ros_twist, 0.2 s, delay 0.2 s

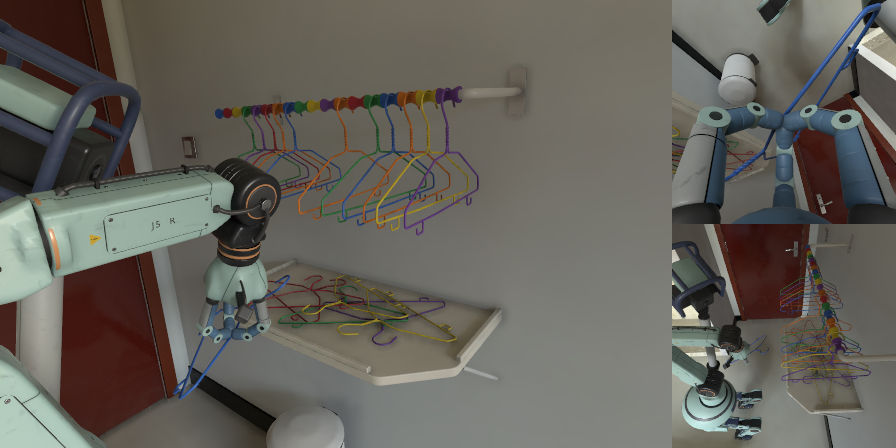R 193 63 154, -2 30 -95, -45 85 28, 0, tips 0 -9 132, 4 5 133, -6 4 133. Base. Camera -148 -447 490, 75 61 -27, 61 -79 -7

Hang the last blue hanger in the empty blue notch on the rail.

twist: {linear: {x: 0.000, y: 0.000, z: 0.000}, angular: {x: 0.00, y: 0.00, z: 0.00}}
gripper: {position: 0.011}
thumb: {thumb_x: 0.000, thumb_y: 0.000, thumb_z: 0.000}
index: {index_x: 0.000, index_y: 0.000, index_z: 0.000}
middle: {middle_x: 0.000, middle_y: 0.000, middle_z: 0.000}
cmd_vel: {linear: {x: -0.013, y: 0.169}, angular: {z: 0.00}}
